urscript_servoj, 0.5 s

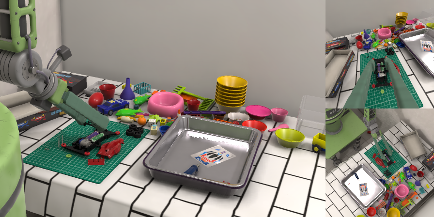R joints -18 65 116 25 -50 1, 708 101 73, 74 -9 -67, -13 -99 0, 41. Torso joints 98. Camera -226 -442 602, 85 32 -42, 37 -93 5
servoj([-0.3154, 1.1403, 2.0330, 0.4296, -0.8700, 0.0224])
rq_move(181)
set_torso([0.098])

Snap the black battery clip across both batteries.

servoj([-0.3185, 1.1786, 2.0097, 0.4284, -0.8842, 0.0297])
rq_move(197)
